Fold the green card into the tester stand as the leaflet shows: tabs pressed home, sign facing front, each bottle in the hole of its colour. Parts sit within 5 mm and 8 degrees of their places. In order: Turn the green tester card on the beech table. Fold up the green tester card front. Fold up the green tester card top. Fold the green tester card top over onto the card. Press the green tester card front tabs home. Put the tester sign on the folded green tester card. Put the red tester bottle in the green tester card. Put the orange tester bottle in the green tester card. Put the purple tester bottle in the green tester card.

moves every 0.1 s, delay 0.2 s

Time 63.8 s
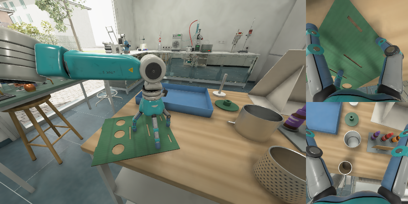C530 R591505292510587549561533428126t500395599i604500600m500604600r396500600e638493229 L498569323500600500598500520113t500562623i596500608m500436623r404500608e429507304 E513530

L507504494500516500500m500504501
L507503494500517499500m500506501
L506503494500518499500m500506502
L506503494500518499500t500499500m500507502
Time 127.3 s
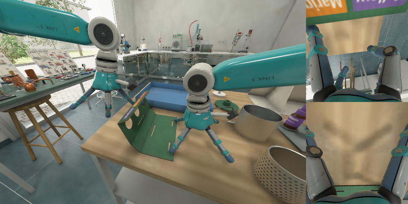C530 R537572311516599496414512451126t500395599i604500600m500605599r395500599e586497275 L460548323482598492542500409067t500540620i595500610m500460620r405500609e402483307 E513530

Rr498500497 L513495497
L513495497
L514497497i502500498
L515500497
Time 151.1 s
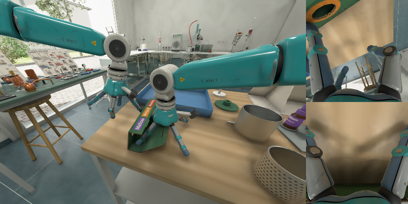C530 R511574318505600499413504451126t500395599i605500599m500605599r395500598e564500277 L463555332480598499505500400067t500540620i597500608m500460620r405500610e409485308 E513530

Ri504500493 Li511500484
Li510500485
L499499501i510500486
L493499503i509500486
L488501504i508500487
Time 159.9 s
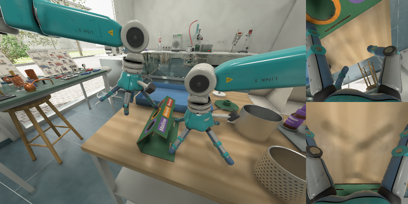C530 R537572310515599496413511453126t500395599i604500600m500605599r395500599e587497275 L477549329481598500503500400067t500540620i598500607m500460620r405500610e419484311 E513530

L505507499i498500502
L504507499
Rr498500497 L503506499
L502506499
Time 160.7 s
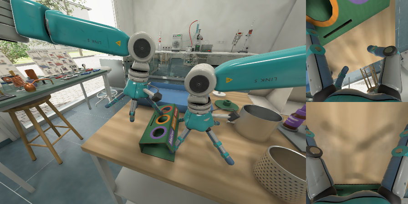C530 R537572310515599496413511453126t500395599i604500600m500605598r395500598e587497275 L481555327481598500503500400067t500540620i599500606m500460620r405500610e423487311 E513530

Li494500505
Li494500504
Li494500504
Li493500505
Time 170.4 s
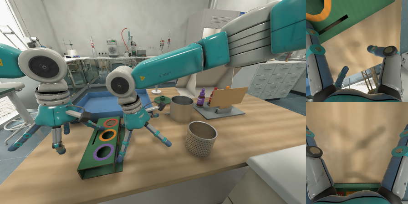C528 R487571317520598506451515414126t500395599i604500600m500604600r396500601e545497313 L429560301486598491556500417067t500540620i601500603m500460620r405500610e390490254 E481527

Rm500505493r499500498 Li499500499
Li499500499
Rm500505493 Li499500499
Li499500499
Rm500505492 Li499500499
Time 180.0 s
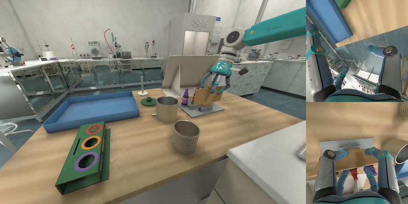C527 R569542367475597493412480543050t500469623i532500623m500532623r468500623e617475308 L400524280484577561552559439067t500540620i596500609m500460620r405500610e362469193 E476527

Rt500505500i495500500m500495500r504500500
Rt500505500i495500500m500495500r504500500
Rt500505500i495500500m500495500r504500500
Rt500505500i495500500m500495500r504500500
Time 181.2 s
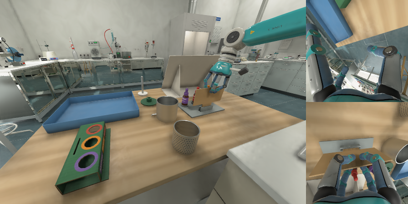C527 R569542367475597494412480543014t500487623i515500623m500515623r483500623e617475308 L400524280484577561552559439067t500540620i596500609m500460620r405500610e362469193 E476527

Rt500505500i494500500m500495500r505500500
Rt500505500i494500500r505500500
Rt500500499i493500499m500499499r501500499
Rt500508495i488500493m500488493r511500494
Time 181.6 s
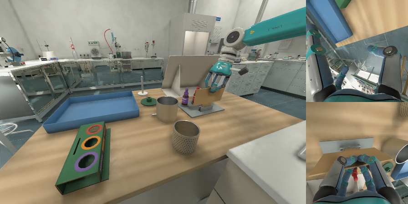C527 R569542367475597494412480543006t500492624i510500624m500512624r487500623e617475308 L400524280484577561552559439067t500540620i596500609m500460620r405500610e362469193 E476527

Rt500516489i478500483m500476484r522500485
Rt500523484i470500474m500468476r530500477
Rm500471477r528500479
Rt500521485i471500476m500471478
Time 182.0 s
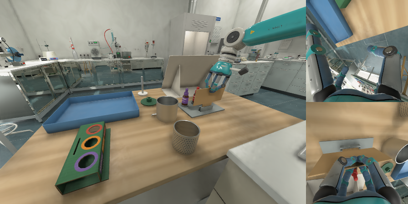C527 R569542367475597494412480543001t500494623i506500623m500509622r491500622e617475308 L400524280484577561552559439067t500540620i596500609m500460620r405500610e362469193 E476527

hold
Rr527500480
hold
R500498499
R500492500
R500485500
R500479499
R499476498500499500500
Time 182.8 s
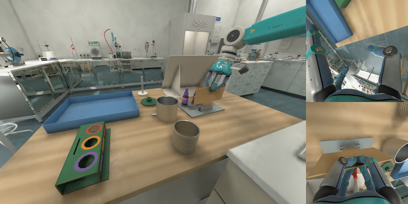C527 R569540367475597494412480543001t500494623i506500623m500508622r491500622e617474308 L400524280484577561552559439067t500540620i596500609m500460620r405500610e362469193 E476527

R496473497501495500500
R490472495503489500500
R482472491506481501500
R476473488508475501500
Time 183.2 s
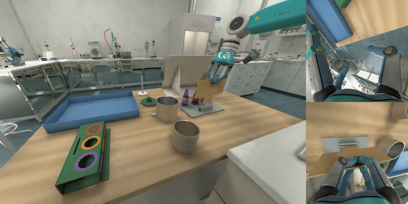C527 R568530366475597493410479538001t500494623i506500623m500508622r491500622e618471308 L400524280484577561552559439067t500540620i596500609m500460620r405500610e362469193 E476527

R473473486509472501500
R472474485509470501500
R472478485509470500500
R471481485509470500500
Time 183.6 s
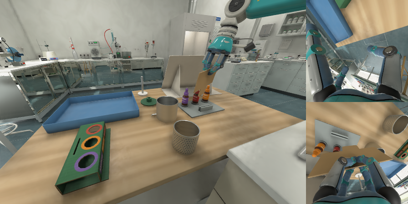C527 R556518360476597496403476493001t500494623i506500623m500508622r491500622e617467308 L400524280484577561552559439067t500540620i596500609m500460620r405500610e362469193 E476527

R471484485509470500500i472499477m501472478 L495499498
R471486485509470500500 L489499496
R471488485509470500500 L487498494
R471491485509470499500 L487498494
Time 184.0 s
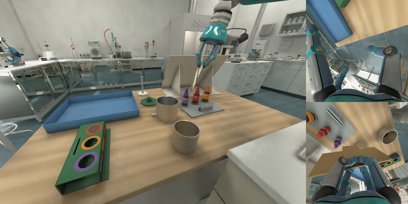C527 R543511354478597500417481448001t500494623i506500623m500508622r491500622e613466311 L398524279484577561552559439067t500540620i596500609m500460620r405500610e362468191 E476527

R472494485509471499500e486498509 L487499495
R472496485508471499500 L486499495
R472497485508470498500 L486499495
R472497485509470498500 L487499495
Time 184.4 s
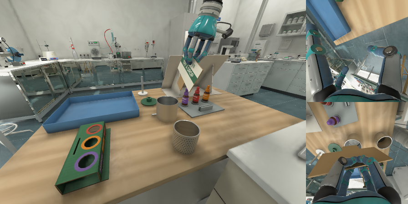C527 R532509349479598503443490419001t500494623i506500623m500508622r491500622e609465314 L393524277484577561552559439067t500540620i596500609m500460620r405500610e363466187 E476527

R472498485508470498500 L487499495
R471498485508470498500t501521484i472499477m501472478r526499480 L487498495
R471497485508470498500i472499477m501472478r526499480 L487499495
R472498485508470497500i472499478m501472478r526499480 L487499495
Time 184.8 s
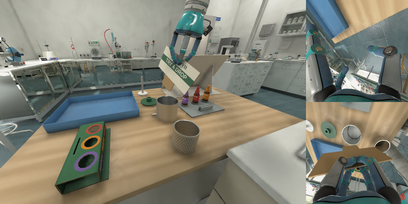C527 R518508342480598506490504401001t500494623i506500623m500508622r491500622e598467320 L386524275484577561552559439067t500540620i596500609m500460620r405500610e364463180 E476527

R472498485508470497500i472499478m501472478r527499480 L492499496
R472498485508470497500i472499478m501472478r527499480
R472497485508470497500i472499478m501472478r527499480
R472497485508470496500i472499478m502472478r527499480
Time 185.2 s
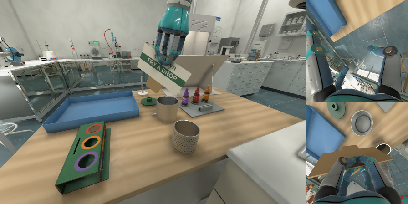C527 R507508336481598509530514406001t500494622i506500623m500508622r491500622e590467323 L382524273484577561552559439067t500540620i596500609m500460620r405500610e364461177 E476527

R472497485508470496500i472499478m502472478r526499480
R471497484507470496500i472499478m502472478r526499480
R472497485507471496500i472499478m502472478r527499480
R472497485507470495500i472499478m502472478r527499480
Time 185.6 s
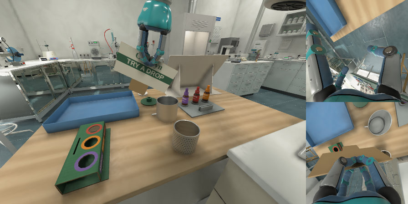C527 R493507329483598512573521435001t500494622i506500623m500508622r491500622e574467326 L382524273484577561552559439067t500540620i596500609m500460620r405500610e364461177 E476527

R472497485507470495500i472499478m502472478r527499480
R471497485507470495500i472499478m502472478r527499480
R472500485507470495500i472499478m502472478r527499480
R472502485507470494500i472499478m502471478r527499480
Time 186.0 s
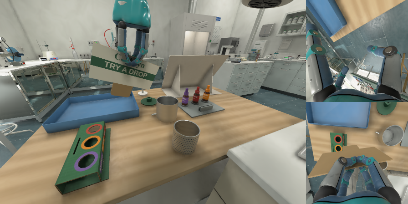C527 R483506323484598515593520470001t500494622i506500623m500508622r491500622e564466326 L382524273484577561552559439067t500540620i596500609m500460620r405500610e364461177 E476527

R472504485507470494500i472499478m502471478r527499480
R472506484507470494500i472498478m502472478r527498480
R472508485506471494500t501521484i472498477m502472477r527498479
R472511485506471494500t501521484i472498478m502472477r527498479
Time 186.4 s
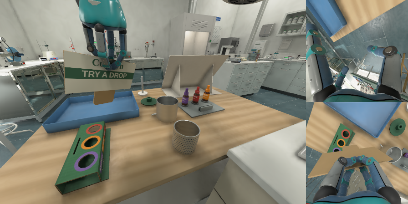C527 R469509316486597519597510522001t500494622i506500623m500508623r491500622e546464323 L382524273484577561552559439067t500540620i596500609m500460620r405500610e364461177 E476527

R472514485506470493500t501521484i472498478m502471477r527498479
R472517485506470493500t501521484i472498478m502472477r527498479
R472519485506470493500t501521484i472498478m502472477r527498479
R473521485506471493500t501521484i472498478m502472477r527498479
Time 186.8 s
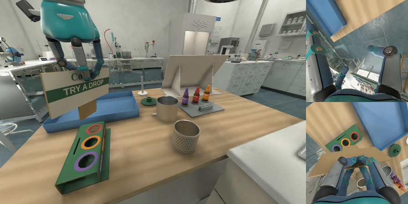C527 R458514311487597521582498558001t500494622i506500623m500508622r491500622e536465320 L382524273484577561552559439067t500540620i596500609m500460620r405500610e364461177 E476527

R477521487505476494500t501521484i473498478m502472477r527498479
R483521490504481496500t501521484i473498478m502472477r527498479
R491520494502489498500t501521484i473498478m502472477r527498479
R496518497501495499500t501521484i473498478m502472477r526498479
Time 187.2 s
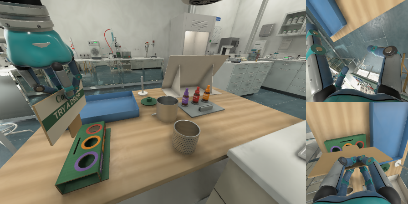C527 R446525305488596524550485585001t500494622i506500623m500508622r491500622e522469312 L382524273484577561552559439067t500540620i596500609m500460620r405500610e364461177 E476527

R499511499t501521484i473498478m503472477r526498479
R500503499t501521484i473498478m503472477r526498479
Rt501521484i473498478m503472478r526498480
Rt501521484i473498478m503472478r526498480
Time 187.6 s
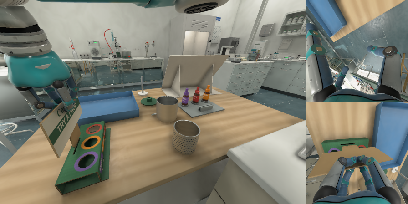C527 R445530304488596525546483587001t500494622i506500623m500508622r491500622e521472311 L382524273484577561552559439067t500540620i596500609m500460620r405500610e364461177 E476527

Rt501521484i473498478m503472478r526498480
Rt501521484i473498479m503472478r526498480
Rt501521484i473498479m503472478r526498480
Rt501521484i473498479m503472478r526498480
Rt501521484i473498479m503472478r526498480
Rt501521484i473498479m503472478r526498480
Rt501521484i473498479m503472478r526498480
R500500498t501522484i473498479m503472478r526498480
R499501497500500499500t501522484i473498479m503472478r526498480
R498501497t501522484i473498479m503472478r526498480
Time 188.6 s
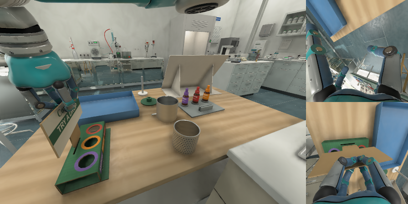C527 R445530304488596525546483587001t500494622i506500623m500508622r491500622e521472311 L382524273484577561552559439067t500540620i596500609m500460620r405500610e364461177 E476527

R498501498t501522484i473498479m503472478r526498480
R499501497501500499500t501522484i473498479m503472478r526498480
R499501497t501522484i473498479m503472478r526498480
R498501497t501522484i473498479m503472478r526498480
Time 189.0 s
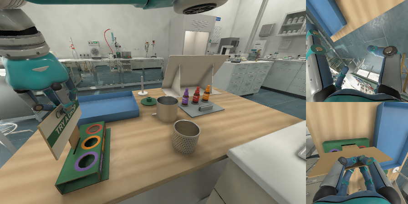C527 R444532304489596525546483587001t500494622i506500623m500508622r491500622e519472310 L382524273484577561552559439067t500540620i596500609m500460620r405500610e364461177 E476527

R499501498500500499500t501522484i473498479m503472478r526498480
R500500498t501522484i473498479m503472478r526498480
Rt501522484i473498479m503472478r526498480
Rt501522484i473498479m503472478r526498480
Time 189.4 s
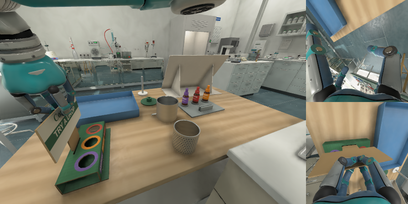C527 R444533303491596525546482587001t500494622i506500623m500508622r491500622e518473309 L382524273484577561552559439067t500540620i596500609m500460620r405500610e364461177 E476527

Rt501522484i473498479m503472478r526498480
Rt501522484i473498479m503472478r526498480
Rt501522484i473498479m503472478r526498481
Rt501522484i473498479m503472478r526498481
Rt501522483i473498479m503472478r526498480
Rt501522483i473498479m503472478r526498480
Rt501522483i473498479m503472478r526498480
Rt501522483i473498479m503472478r526498480
R500499500t501522483i473498479m503472478r526498480
R500500500t501522483i473498479m503472478r526498480
R500501499t501522483i473498479m503472478r526498480
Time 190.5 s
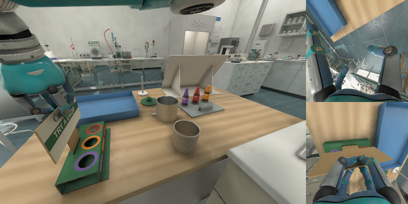C527 R444533303491596525546482587001t500494622i506500623m500508622r491500622e518473309 L382524273484577561552559439067t500540620i596500609m500460620r405500610e364461177 E476527

R500502499t501522483i473498479m503472478r526498480
R500502499t501522483i473498479m504472478r526498480
R500502499t501522483i473498479m504472478r526498480
R501502499t501522483i473497479m504472478r526498480
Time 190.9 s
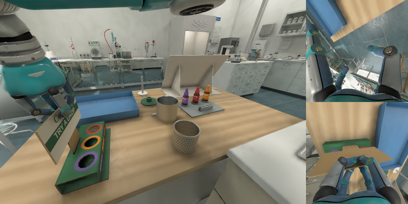C527 R444534303491596525546481587001t500494622i506500623m500508622r491500622e518473309 L382524273484577561552559439067t500540620i596500609m500460620r405500610e364461177 E476527

R501503499t502522483i473497479m504472478r526498480
R500503500t502522483i473497479m504472478r526497480
R500504500t502522483i473497479m504472478r526497480
R500504499t502522483i473497479m504472478r526497480
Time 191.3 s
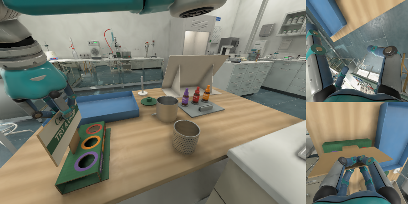C527 R444535303491596525546482587001t500494622i506500623m500508622r491500622e518474309 L382524273484577561552559439067t500540620i596500609m500460620r405500610e364461177 E476527

R501504499t502522483i473497479m504472478r526497480
R501504500t502522483i473497479m504472478r526497480
R500504500t502522483i473497479m504472478r526497480
R500504499t502522483i473497479m504472478r525497480
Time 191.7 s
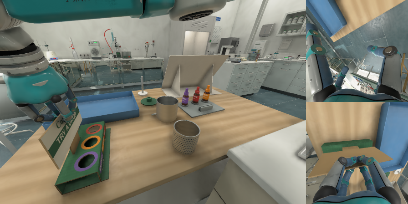C527 R444538303491596525546481587001t500494622i506500623m500508622r491500622e517476309 L382524273484577561552559439067t500540620i596500609m500460620r405500610e364461177 E476527

R500504499t502522483i473497479m504472478r525497480
R500503499t502522483i474497479m504472478r525497480
R500503499t502522483i474497480m504472478r525497481
R500504499t502522483i474497480m504472478r525497481
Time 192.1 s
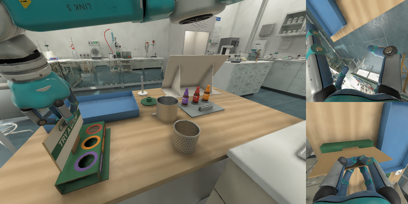C527 R443540303491596525546481587001t500494622i506500623m500508622r491500622e517477308 L382524273484577561552559439067t500540620i596500609m500460620r405500610e364461177 E476527

R501505499t502522483i474497480m504472478r525497481
R501504499t502522483i474497480m504472478r525497481
R500504499t502522483i474497480m504472478r525497481
R500504500t502522483i474497480m504472478r525497481
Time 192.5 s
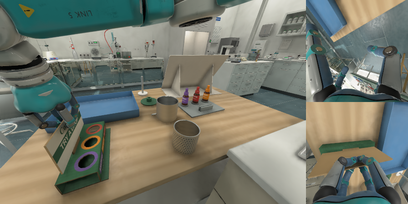C527 R444542303491596525546482587001t500494622i506500623m500508622r491500622e517478308 L382524273484577561552559439067t500540620i596500609m500460620r405500610e364461177 E476527

R500504500t502522483i474497480m504472478r525497481
R500504499t502522483i474497480m504472478r525497481
R500503499t502522483i474497480m504472478r525497481
R501499499t502522483i474497480m504472478r525497481
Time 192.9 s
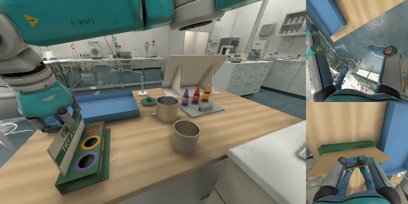C527 R443544303491596525546481587001t500494622i507500623m500508622r491500622e517479308 L382524273484577561552559439067t500540620i596500609m500460620r405500610e364461177 E476527

Rt502522483i474497480m504472478r525497481
R500499500t502522483i474497480m504472478r525497481
Rt502522483i474497480m504472478r525497481
Rt502522483i474497480m504472478r525497481
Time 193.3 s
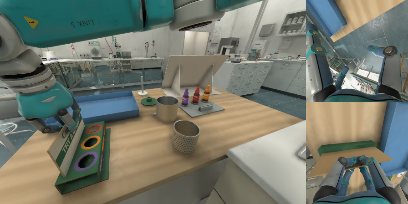C527 R443544303491596525546481587001t500494622i507500623m500508622r491500622e517479308 L382524273484577561552559439067t500540620i596500609m500460620r405500610e364461177 E476527

Rt502522483i474497480m504472478r525497481
Rt501515490i482498488m502481487r517498489
Rt500504498i495499498m501495498r504499498
Rt500499500i501500500m500501500r499500500
Rt500498500i502500500m500502500r498500500
Rt500497499i503500499m500503499r497500499
Rt500494500i507500500m500505500r495500500
Rt500486500i514500499m500513500r486500500
Ri513500500m500511500r488500501
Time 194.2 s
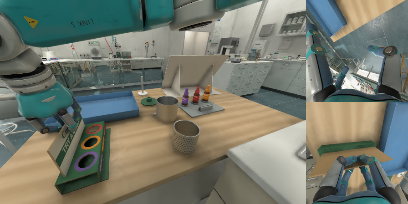C527 R443544303491596525546481587006t500491623i509500623m500511623r488500622e517479308 L382524273484577561552559439067t500540620i596500609m500460620r405500610e364461177 E476527

Rt500493500i508500500m500506500r494500501
Ri502500501r500500501
R501496498
R501490497r501500500
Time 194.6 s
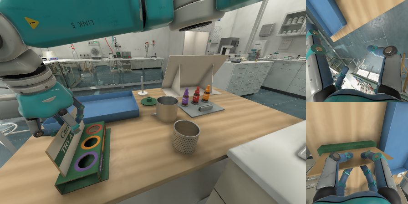C527 R443545303491596525546481587030t500478623i522500623m500522623r477500623e517479308 L382524273484577561552559439067t500540620i596500609m500460620r405500610e364461177 E476527

R502483496
R502476494
R503471492
R504465490
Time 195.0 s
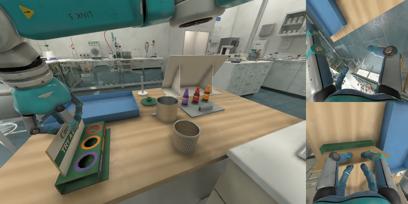C527 R444540302491596525546481587030t500478623i521500624m500522623r478500623e517476309 L382524273484577561552559439067t500540620i596500609m500460620r405500610e364461177 E476527

R504467491
R502480494
hold
hold
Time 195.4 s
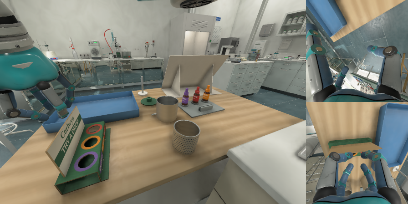C527 R445527298490596526546482587030t500478623i521500624m500522623r478500623e518469309 L382524273484577561552559439067t500540620i596500609m500460620r405500610e364461177 E476527

hold
hold
Rt500499501i502500500m500501501r499500501
Rt500490504i513500504m500510504r488500503
Rt500473505i536500503m500527505r464500504
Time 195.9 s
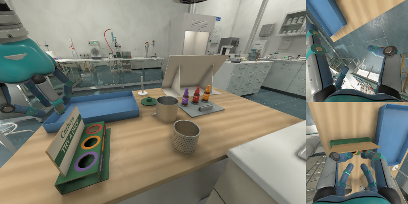C527 R445527298491596525546482587031t500478623i522500624m500522623r478500623e518469309 L382524273484577561552559439067t500540620i596500609m500460620r405500610e364461177 E476527

Rt500462501i555500495m500541501r443500495
Rt500464497i559500483m500540496r444500486
Rt500474495i540500483m500527495r464500485
Rr482500489
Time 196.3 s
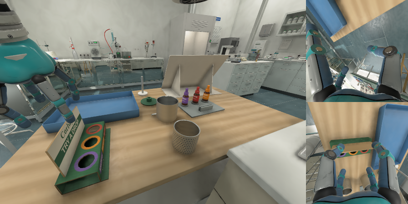C527 R445527298491596525546482587094t500446627i564500626m500553628r435500626e518469309 L382524273484577561552559439067t500540620i596500609m500460620r405500610e364461177 E476527

Ri508500494r490500492
Ri505500496r492500494
R506499503500504502500t500507500m500495500
R523500514498515506500t500513500m500488500
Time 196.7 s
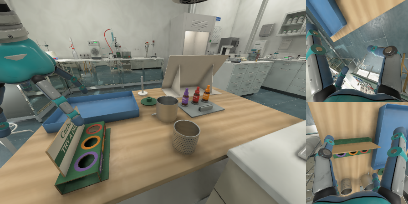C527 R445527298491596525546482587126t500427623i595500610m500572623r406500611e518469309 L382524273484577561552559439067t500540620i596500609m500460620r405500610e364461177 E476527

R539502525497525510500t500512500
R546503530496529512500t500509499m500490499
R546504529495530512500t500506500m500490500
R545503528495530511500t500505500m500489500
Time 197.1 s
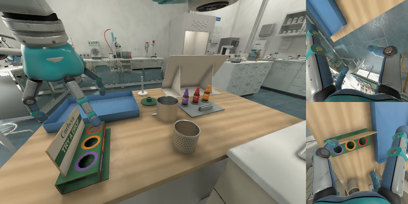C527 R456527306487596525568490573108t500440623i596500609m500561624r404500608e528470316 L382524273484577561552559439067t500540620i596500609m500460620r405500610e364461177 E476527

R545503528495529511500t500505500m500489500
R545503528494529512500t500506500m500489500
R545503528494529511500t500507500m500489500
R545502528493529511500t500508500m500488500
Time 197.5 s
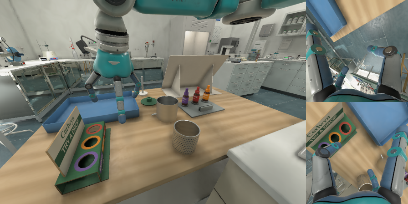C527 R478530320480595525594512531085t500448623i596500609m500547623r404500608e559475326 L382524273484577561552559439067t500540620i596500609m500460620r405500610e364461177 E476527

R545502529493529511500t500508500m500488500
R545503529492529511500t500508500m500493500
R545503528492528512500t500511500m500494500
R545502528492528512500t500512500m500496500
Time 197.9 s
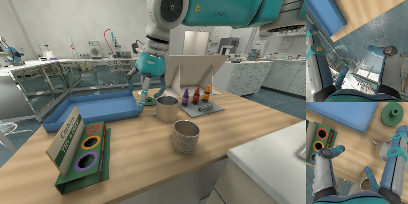C527 R495531331475594524596528492065t500456623i596500609m500535624r404500608e578478325 L382524273484577561552559439067t500540620i596500609m500460620r405500610e364461177 E476527

R545502528491528511500t500504499m500492498
R545502528490528511500t500501500m500498500
R545502529490528511500t500504499m500495498
R546501529490528511500t500513497i498500502m500485495r502500502
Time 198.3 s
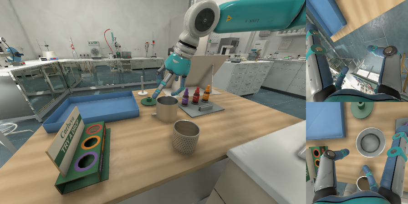C527 R514533344469592524577539450048t500466623i596500609m500528623r404500608e600479319 L382524273484577561552559439067t500540620i596500609m500460620r405500610e364461177 E476527

R546501528489528511500t500503500i500500499m500502500r500500499
R546502528489528511500m500506502
R545502528489527511500i502500498
R545502528488527511500i502500498r498500498
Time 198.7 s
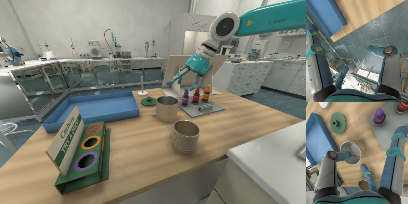C527 R534534357463590523541538417037t500473622i594500610m500523621r405500610e615477310 L382524273484577561552559439067t500540620i596500609m500460620r405500610e364461177 E476527

R545502529487527511500i502500498r498500498
R546501528487527511500i502500498r498500498
R545501528487526511500e506499494
R541503527487524510500i502500498r498500498
